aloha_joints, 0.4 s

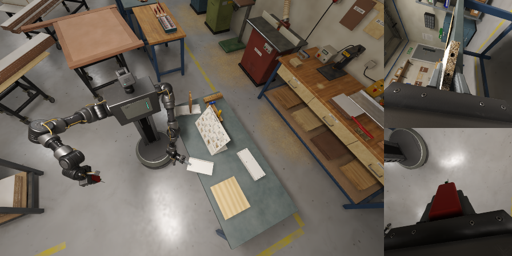R joints 144 40 -144 96 -74 37 -129, 505 -422 495, -1 1 -100, 99 -15 -1, 42. L joints 44 -5 -139 32 -36 -88 -84, 583 243 8, 86 52 0, 0 -1 -100, 24. Torso joints 867. Base. Camera 953 14 1575, -41 24 -88, 45 89 4
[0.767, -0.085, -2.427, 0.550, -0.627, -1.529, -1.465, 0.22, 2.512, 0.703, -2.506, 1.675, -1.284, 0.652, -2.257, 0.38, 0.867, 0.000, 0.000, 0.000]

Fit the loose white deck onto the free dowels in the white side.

[0.761, -0.092, -2.454, 0.504, -0.596, -1.488, -1.493, 0.22, 2.514, 0.703, -2.505, 1.676, -1.285, 0.653, -2.257, 0.29, 0.867, 0.000, 0.000, 0.000]
